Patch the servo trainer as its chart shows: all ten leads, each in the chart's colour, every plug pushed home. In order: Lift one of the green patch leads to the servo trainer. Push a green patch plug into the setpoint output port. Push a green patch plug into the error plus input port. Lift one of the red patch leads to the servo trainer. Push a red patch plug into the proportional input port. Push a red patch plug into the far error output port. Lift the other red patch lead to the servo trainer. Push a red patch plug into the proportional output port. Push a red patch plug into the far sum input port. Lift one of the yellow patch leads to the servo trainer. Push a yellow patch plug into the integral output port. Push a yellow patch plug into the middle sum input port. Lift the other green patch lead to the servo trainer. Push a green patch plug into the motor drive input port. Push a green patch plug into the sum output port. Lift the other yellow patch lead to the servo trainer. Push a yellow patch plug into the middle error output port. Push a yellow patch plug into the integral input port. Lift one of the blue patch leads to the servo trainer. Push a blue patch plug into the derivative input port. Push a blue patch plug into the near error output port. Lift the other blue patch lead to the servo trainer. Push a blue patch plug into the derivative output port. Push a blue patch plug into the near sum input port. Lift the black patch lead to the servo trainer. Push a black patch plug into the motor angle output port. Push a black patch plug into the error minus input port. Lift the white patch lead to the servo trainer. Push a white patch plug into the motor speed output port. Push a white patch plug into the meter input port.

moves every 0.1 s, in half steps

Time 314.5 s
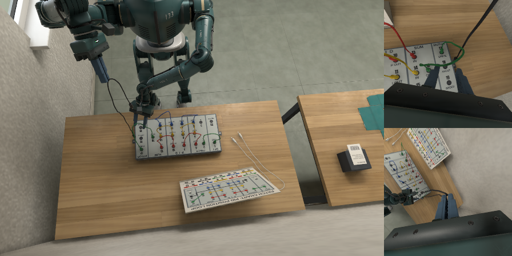C570 R439651343523577441483443420003e382656413 L443773350480577439405500530038e519700401

hold
hold
hold
hold
hold
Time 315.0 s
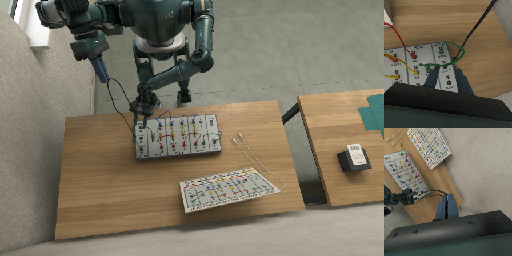C570 R439651343523577441483443420003e382656413 L443773350480577439405500530038e519700401

L497502498498500499496
L478510486
L459520474500500500493
L460528467
L474534465
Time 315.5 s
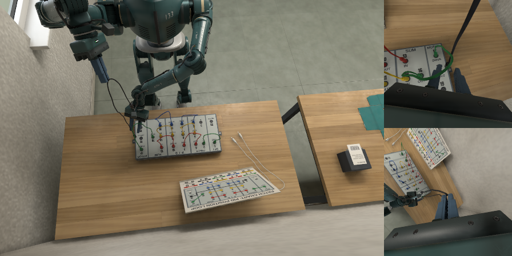C570 R439651343523577441483443420003e382656413 L436778344481577439405500530030e512705402

L484538465
L489536469
L493524482
hold
hold
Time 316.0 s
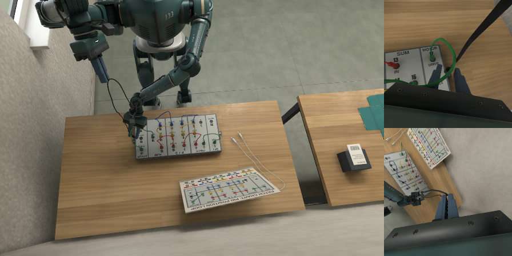C570 R439651343523577441483443420003e382656413 L434785339480577439405500531030e506713403

L501498498500500500470
hold
hold
hold
hold
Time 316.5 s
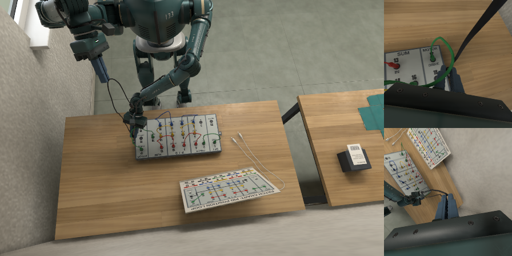C570 R439651343523577441483443420003e382656413 L434784338480577439405500530012e506712403

hold
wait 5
R508514503 L514514505499500502500
R514528505 L528526513496500502500
R515536506 L534530515496500502500
R517534508 L530528513
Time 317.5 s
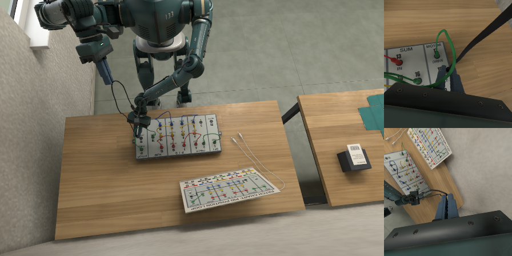C570 R442656343523577441483443420003e380658412 L439789341480575437405500530012e511714402

R517534508 L520526507499500502500
R515534506 L508522503
R515534506e490506500 L502520501
R515532506 L498516499
R509520504 L497510500
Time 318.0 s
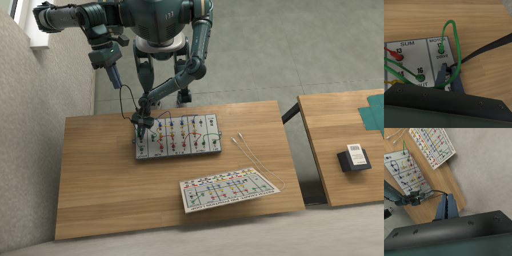C570 R446664345523577441483443420003e378660411 L441794342479575437405499530012e513717403

hold
hold
R500500500
hold
hold
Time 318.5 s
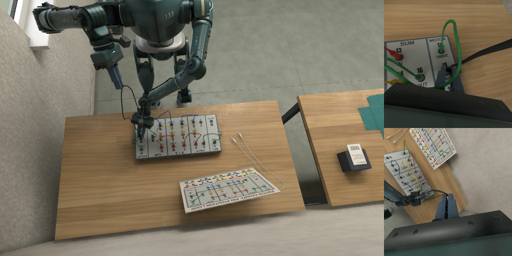C570 R446666346523577441483443419003e377660411 L441794342479574436405499530012e513718403

L500510500
L502520501
L502526501
L502528501
L502530501
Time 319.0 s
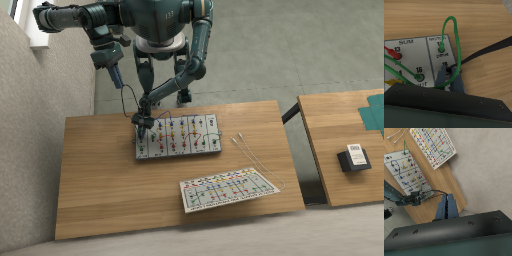C570 R446666346523577441483443420003e377660411 L442797342479574436405499531012e513720403

hold
hold
hold
hold
hold
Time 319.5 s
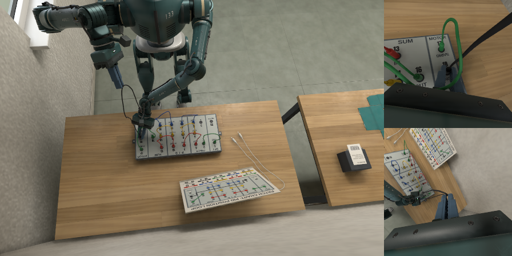C570 R446666346523577441483443420003e377660411 L442797342479573435405499531012e513720403

hold
hold
L503512502
L503506502504500498518
L503504502
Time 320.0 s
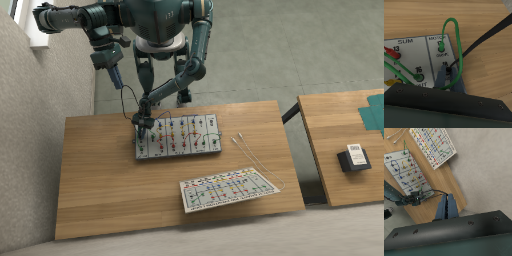C570 R446666346523577441483443419003e377661411 L442798342479574436405499531016e513720403

hold
hold
L499498502
L503488510
L507476520500500500508
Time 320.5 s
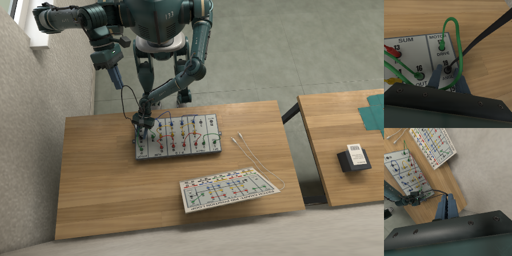C570 R446666346523577441483443419003e377660411 L442797343479574437405500531030e514719403

R509502502 L515464534
R518506503 L523456545501500498500
R528512506 L538460556
R536516509 L549466565
R546518512 L561474571
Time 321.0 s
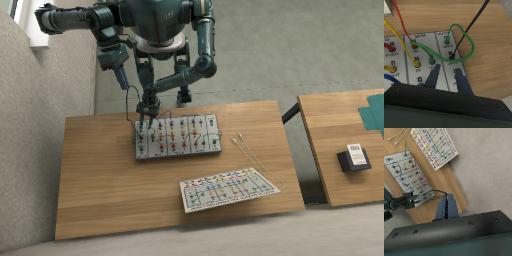C570 R452668347523577441483443419003e380660410 L450786356480575437405500531038e526711401

R555520514 L571480576e572474507
R565526517 L576482575503500500500e574470511
R573534520e543492493 L581478572e580472518
R582538522e550492490 L587476561e584474526
R589540522e558494486 L593474550e587472534
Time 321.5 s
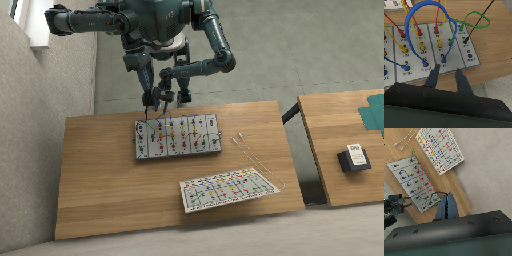C570 R468675351523577441483444419003e391658407 L468781373479575437405500531038e548704405

R592546522e565498487 L597472544e593470543
R592546522 L600472540e596470555
R590546523 L598470539501500498500e598468566
R589550525 L599472538e606484585
R586554522 L599474525503498500500e610500603
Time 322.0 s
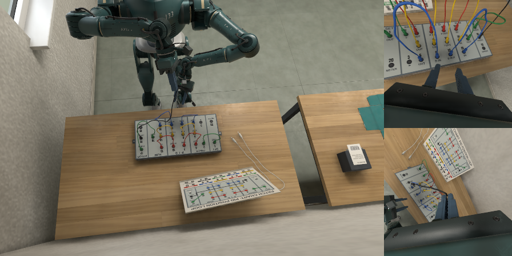C570 R494689358522578441483444419003e410659404 L496772386480575438405500531038e574696422

R584556521498500499500 L600480508e602516617
R583558520 L599484485501500498500e585522620
R578562519 L600490470e562514610
R567564518 L588498464501500498500e538512582
R555568514 L569504462e523518555
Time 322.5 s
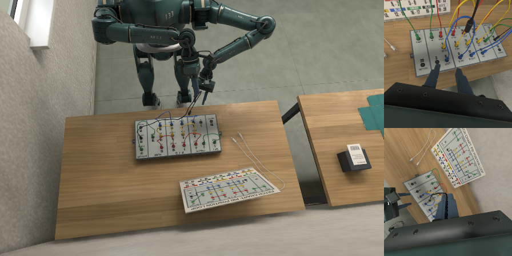C570 R516705363522578441483444419003e429664404 L522768382480576439405500531038e594700451

R541566509 L543510470e509510522
R530568507 L524510478
R519564504 L511506488
R510564503
R502554501
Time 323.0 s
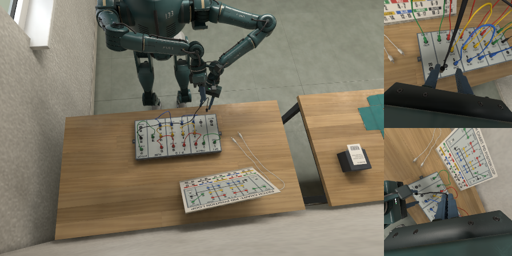C570 R523721364523577441482444419003e437671402 L529770377480577439405500531038e596702454

R496546499
R490536497
R485532496
R486522495
R490516497
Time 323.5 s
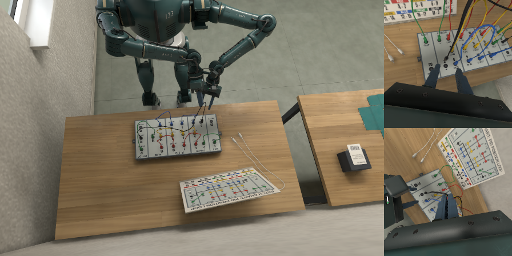C570 R521732364523577441483444419003e435675399 L529770377481576439405500530038e596702454

R494508498
R497504500
hold
R500500500
hold
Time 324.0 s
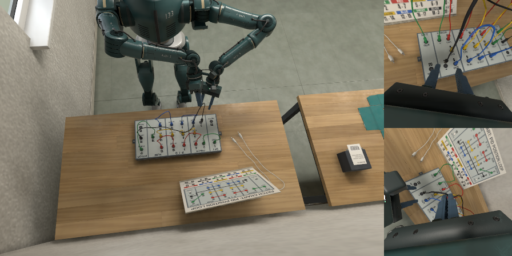C570 R520734363523577441483444419003e434676399 L529770377481576439405500530038e596702454

hold
hold
hold
hold
hold
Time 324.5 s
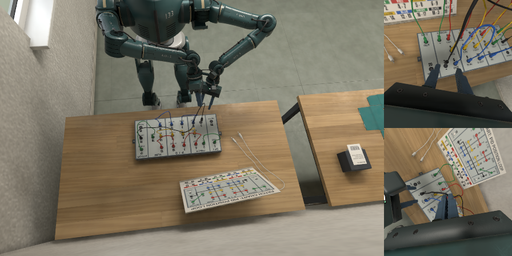C570 R520734363523577441483444419003e434676399 L529770377481576439405500530038e596702454

hold
hold
hold
hold
hold
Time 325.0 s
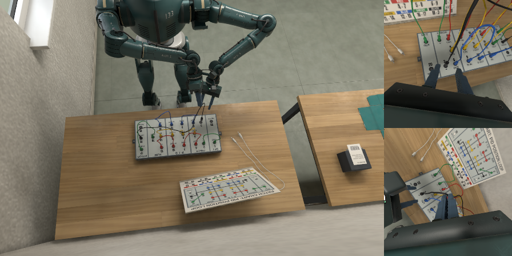C570 R520734363523577441483444419003e434676399 L529770377481576439405500530038e596702454

hold
hold
hold
L496530489500500500496
L491558478500500500492
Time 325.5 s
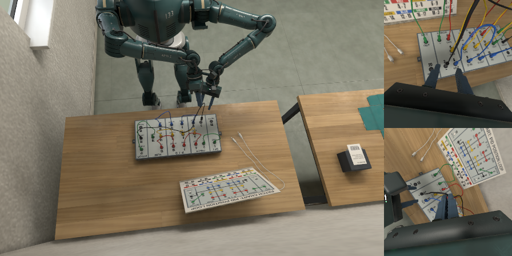C570 R520734364523577441483443419003e434676399 L529772377481576439405500530038e595703452

L487564470
L489556469
L488550466
L490544467e479514459
Re499496504 L493526480e485508474
